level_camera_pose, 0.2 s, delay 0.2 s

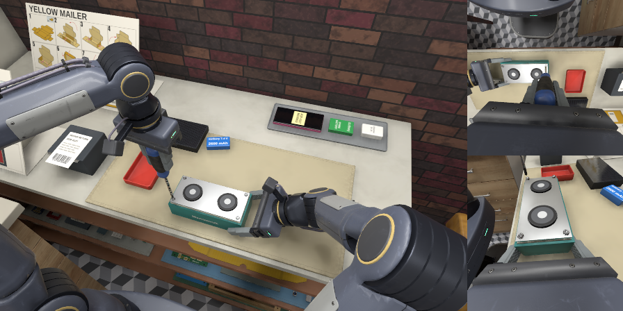R -13 715 372, -77 58 26, 32 0 95, 90. L -173 513 391, 0 100 0, -91 0 41, 29. Base. Camera 1542, -3 79 61, 100 4 0
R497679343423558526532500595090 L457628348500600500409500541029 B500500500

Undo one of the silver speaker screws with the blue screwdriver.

R497679343423558526532500595080 L456628347500600500470499595000
